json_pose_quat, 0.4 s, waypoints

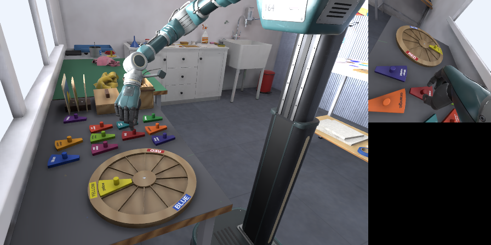R 426 -241 50, 0 0 -100, 50 86 0, 11, tips 15 28 124, 15 65 126, 7 43 74, -10 40 66, -22 39 60. Base. Camera 573 451 425, -40 -79 -46, -90 42 6
{"arm": {"position": [0.426, -0.241, 0.050], "rotation": [0.001, -0.261, -0.965, -0.002], "gripper": 0.011, "thumb": [0.015, 0.028, 0.124], "index": [0.015, 0.065, 0.126], "middle": [0.007, 0.043, 0.074], "ring": [-0.010, 0.040, 0.066], "little": [-0.022, 0.039, 0.060]}, "base": [0.000, 0.000, 0.000]}

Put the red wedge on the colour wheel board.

{"arm": {"position": [0.427, -0.240, 0.024], "gripper": 0.006, "thumb": [0.015, 0.032, 0.125], "index": [0.015, 0.059, 0.126], "middle": [0.007, 0.044, 0.073], "little": [-0.021, 0.039, 0.060]}}
